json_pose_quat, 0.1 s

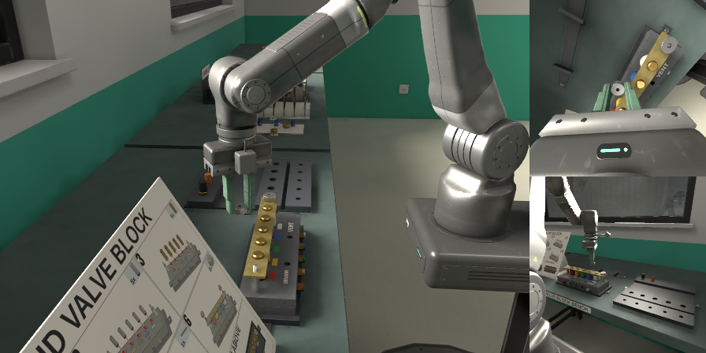R 532 164 940, 0 0 -100, -86 -51 0, 24. Base. Camera 413 902 1316, 9 -91 -40, -100 -9 -1
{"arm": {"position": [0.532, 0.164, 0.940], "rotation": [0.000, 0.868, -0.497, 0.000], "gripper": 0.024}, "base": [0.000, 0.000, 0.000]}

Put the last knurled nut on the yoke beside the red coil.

{"arm": {"position": [0.522, 0.200, 0.944], "rotation": [0.001, 0.904, -0.427, 0.000], "gripper": 0.000}}
